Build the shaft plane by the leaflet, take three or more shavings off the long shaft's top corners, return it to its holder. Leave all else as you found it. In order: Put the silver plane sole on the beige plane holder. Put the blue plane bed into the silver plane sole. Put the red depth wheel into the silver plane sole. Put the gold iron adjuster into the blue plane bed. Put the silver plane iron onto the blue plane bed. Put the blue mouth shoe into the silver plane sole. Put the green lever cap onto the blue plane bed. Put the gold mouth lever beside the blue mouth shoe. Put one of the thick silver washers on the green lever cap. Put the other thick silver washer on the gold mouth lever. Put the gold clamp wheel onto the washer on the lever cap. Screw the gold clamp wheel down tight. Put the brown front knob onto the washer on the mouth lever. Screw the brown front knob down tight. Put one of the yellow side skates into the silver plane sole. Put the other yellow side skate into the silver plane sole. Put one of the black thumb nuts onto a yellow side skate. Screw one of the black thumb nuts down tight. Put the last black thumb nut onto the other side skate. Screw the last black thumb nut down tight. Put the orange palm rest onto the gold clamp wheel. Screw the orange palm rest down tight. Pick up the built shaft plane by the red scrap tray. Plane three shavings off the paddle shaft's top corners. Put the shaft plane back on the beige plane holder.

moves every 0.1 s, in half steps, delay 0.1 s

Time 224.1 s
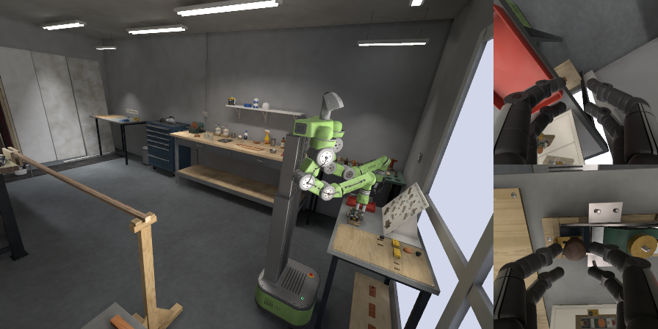C518 R702676565500600500541500591033t518475647i518525647m482524646r482476647e629631547 L772667644500600500589500546026t518521646i518479647m482479647r482521647e700629634

R500498516502388499500
R496498516499386498500e500498504
R490498515499386498500e498506504
R486498512500388500500e497504502
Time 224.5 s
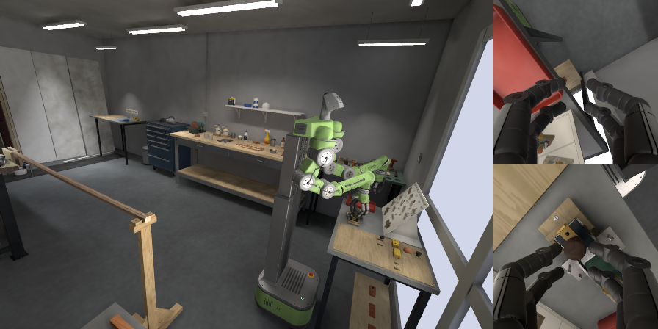C518 R702676569500600500457500590033t518475647i518525647m482524646r482476647e629628548 L772668644499600500589501546026t518521646i518479647m482479647r482521647e700629634

R485498511500386500500e494500501
R483500510500386500500e491502501
R481500504500386500500e489502497
R479498500500386500500e486504496
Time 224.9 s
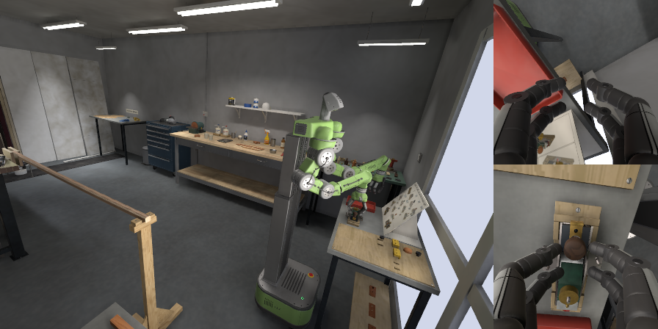C518 R699676571500600500404500526033t518475647i518525647m482524646r482476647e627629548 L772668644499600500589501546026t518521646i518479647m482479647r482521647e700629634

R480498498500388500500e486504496
R481500495500388500500e488504495
R483500491501386502500e488504495
R486500487501386502500e490504494
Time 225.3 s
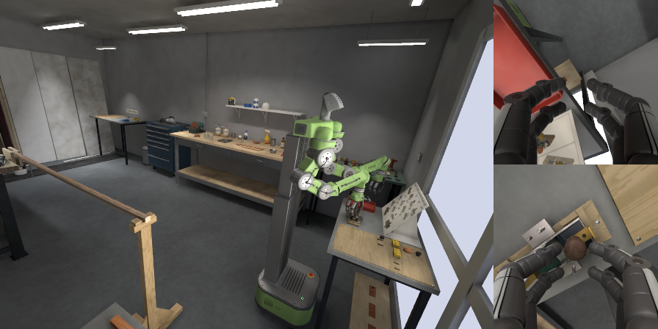C518 R695676571500600500417500444033t518475647i518525647m482524646r482476647e624630547 L772667644499600500589500546026t518521646i518479647m482479647r482521647e700629634

R487500485500386500500e490502494
R490498483500386500500e490500494
R495498482500386500500e495500496
R497500483500388500500e498500497
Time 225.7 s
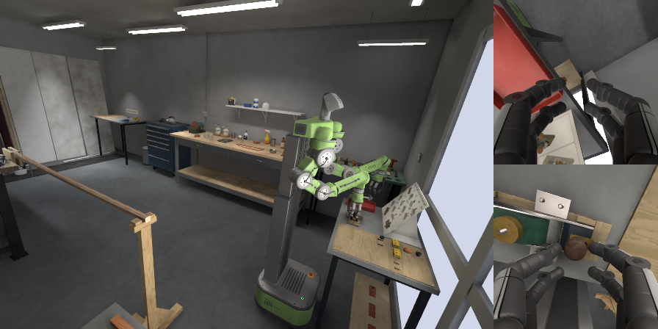C518 R693676567500600500489500401033t518475647i518525647m482524646r482476647e621630546 L772667644499600500589501546026t518521646i518479647m482479647r482521647e700629634

R501500486500398500500e499498498
R504498486500416500500
R502498492500450500500
hold
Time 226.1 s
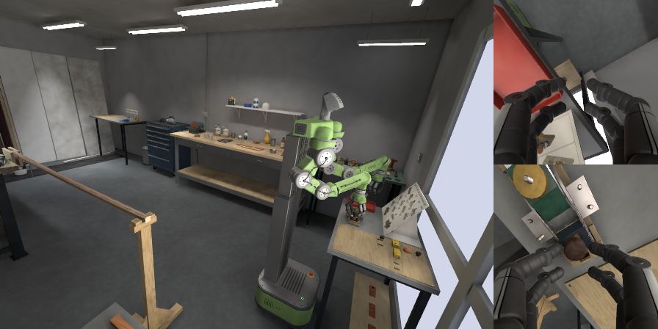C518 R694676564500600500555500416033t518475647i518525647m482524646r482476647e621629546 L772667644499600500589501546026t518521646i518479647m482479647r482521647e700629634

hold
hold
Rt500505500i500494500m500496500r500505500
hold
Rt500505500i500494500m500496500r500505500
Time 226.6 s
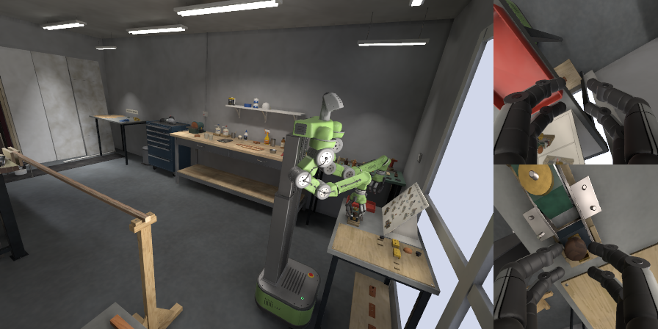C518 R694676564499600500557500418029t518478647i518522647m482523646r482477647e621629546 L772667644500600500589500546026t518521646i518479647m482479647r482521647e700629634

Rt500505500i500494500m500496501r500505500
Rt500501500i500499499m500496500r500505500
Rt500502499i500497499m500498500r500501500
Rt500505498i500492497m500496498r500505498
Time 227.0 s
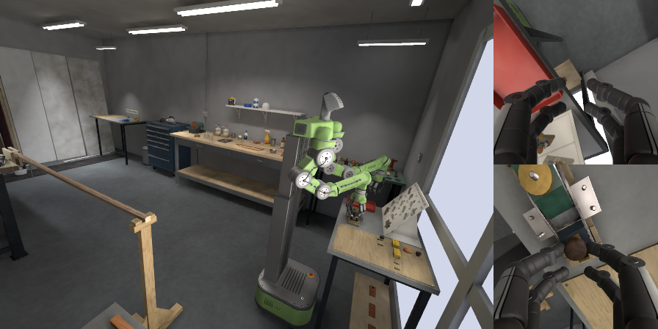C518 R694676565500600500557500418025t518480647i518520647m482518647r482483647e621629546 L772667644500600500589500546026t518521646i518479647m482479647r482521647e700629634

Rt500509497i500486496m500491497r500509497
R497498502502518499500m500492497r500508497
R492498507502552499500r500506498
R493498511500584500500
